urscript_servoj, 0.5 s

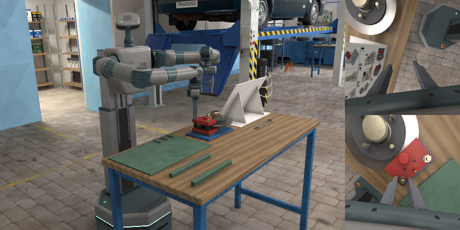R joints 86 14 -90 95 -93 89 -136, 578 20 104, -1 0 -100, 61 -79 0, 28. L joints 84 64 -73 132 96 -100 2, 443 317 190, 0 0 -100, -92 -40 0, 60. Torso joints 740. Base. Camera 1704 -1426 621, -65 72 -27, 75 66 -3
servoj([1.5097, 0.2402, -1.5744, 1.6643, -1.6296, 1.5569, -2.3730]) # right
rq_move(199) # right
servoj([1.4726, 1.1171, -1.2740, 2.3106, 1.6720, -1.7532, 0.0323]) # left
rq_move(135) # left
set_torso([0.740])
set_base([0.000, 0.000, 0.0000])

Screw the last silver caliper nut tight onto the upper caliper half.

servoj([1.4986, 0.2399, -1.5596, 1.6620, -1.6384, 1.5681, -1.7422]) # right
rq_move(237) # right
set_base([0.000, 0.000, -0.0001])
